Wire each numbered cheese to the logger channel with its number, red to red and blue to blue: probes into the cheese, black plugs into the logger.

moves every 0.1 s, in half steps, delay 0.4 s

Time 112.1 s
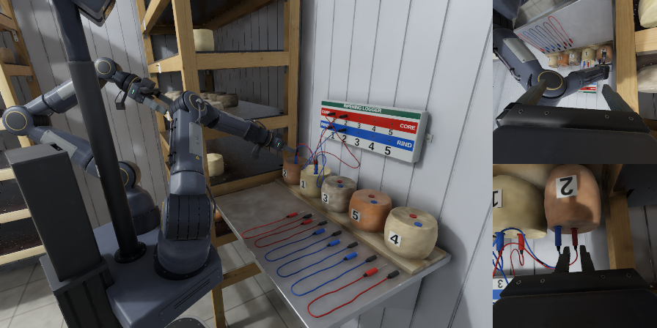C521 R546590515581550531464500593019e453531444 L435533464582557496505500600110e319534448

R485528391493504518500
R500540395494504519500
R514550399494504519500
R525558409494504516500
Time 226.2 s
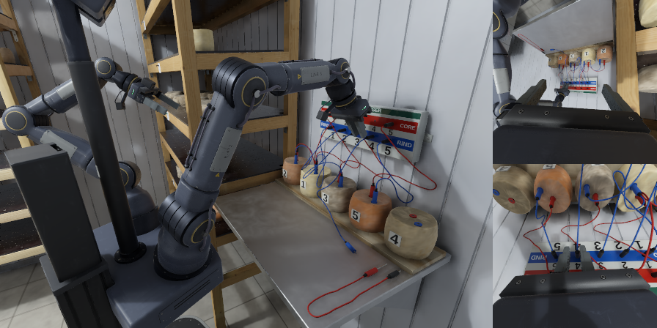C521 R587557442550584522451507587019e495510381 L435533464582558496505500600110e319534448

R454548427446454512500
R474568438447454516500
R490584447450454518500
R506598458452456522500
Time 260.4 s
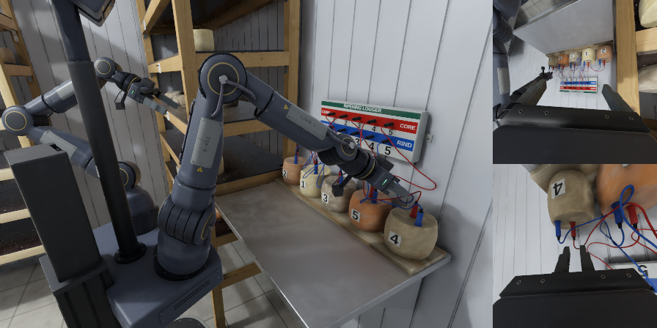C521 R599584397582557510490498599019e488507383 L435533463582558496505500600110e320534449

hold
hold
R491494495500500500521
R479490490
R468484486
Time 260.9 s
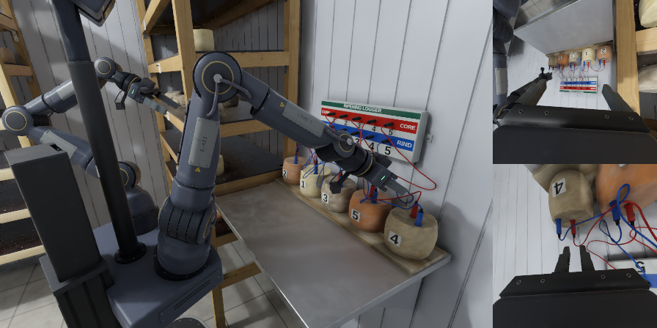C521 R598582397582557510490498599019e485506382 L435533463582558496505500600110e319534448

R463480482
R461480480
R460482479
R460482482
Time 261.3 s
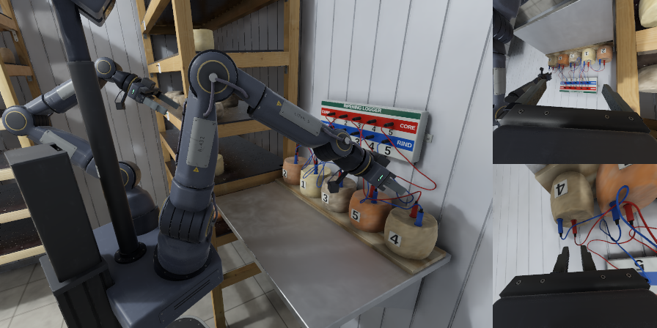C521 R596581395582557510490498599030e483505381 L435533463582558496505500600110e319534448

R463480482
R465480483
R470484485
R481488489
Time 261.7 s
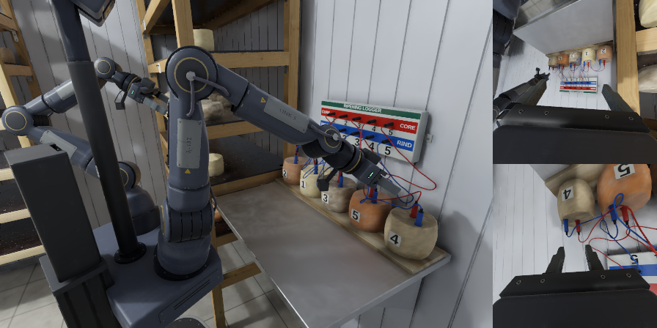C521 R588577392582557510489498599040e475504375 L435533463582558496505500600110e319534448

R492494494
hold
hold
hold
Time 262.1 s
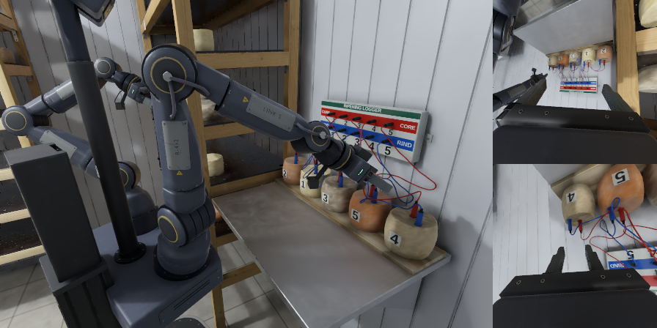C521 R581574389582557510489498599040e466503371 L435533463582558496505500600110e319534449

hold
hold
R499500502
hold
R500500500
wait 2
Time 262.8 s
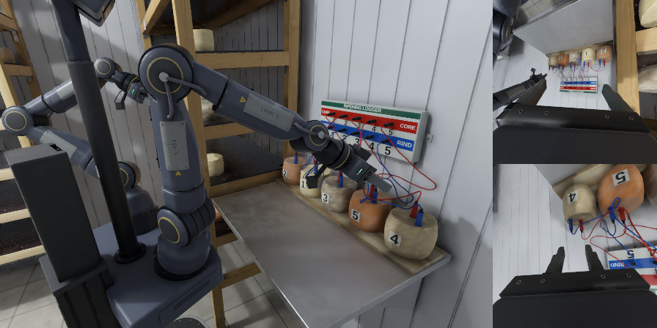C521 R581573388582557510490498599040e465503371 L435533463582558496505500600110e319534448

R500500500
hold
hold
hold
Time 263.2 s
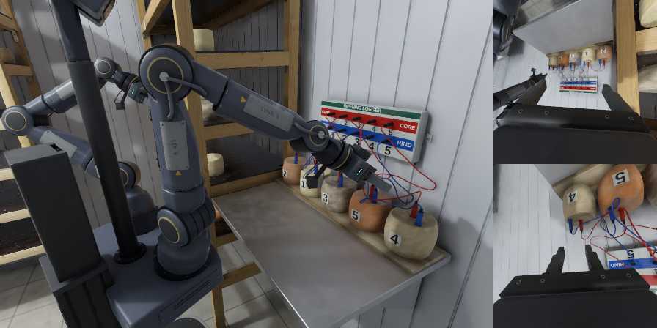C521 R581573388582557510490498599040e465503371 L435533463582558496505500600110e319534448

hold
hold
hold
hold
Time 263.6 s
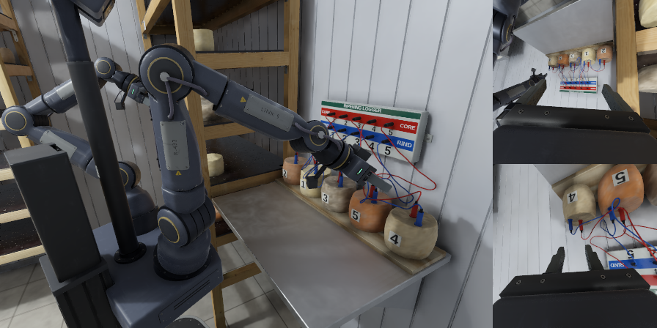C521 R581574388582557510490498599040e465503371 L435533463582558496505500600110e319534448

done
